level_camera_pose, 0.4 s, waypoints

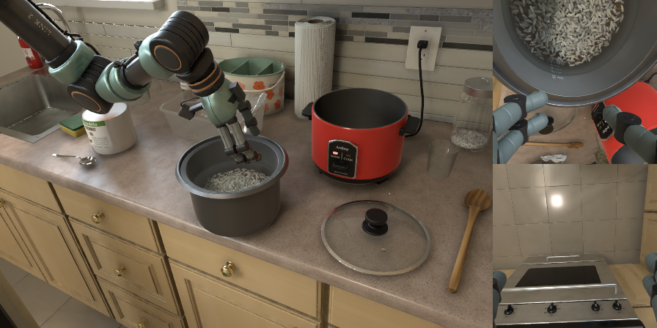R -196 291 -21, 0 100 0, 49 0 87, 126, tips 0 -75 146, 12 74 147, -12 74 147. L -25 383 632, 40 90 17, 14 -25 96, 51, tips 0 35 145, 12 -33 147, -12 -33 147. Camera 580, -5 56 82, 100 9 0
R451573245500600500549500587126t500500500i500500500m500500500 L494596408540590517514475596051t500500500i500500500m500500500

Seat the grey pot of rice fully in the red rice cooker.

L475596406540590519545462581047t500498500i500502500m500502500
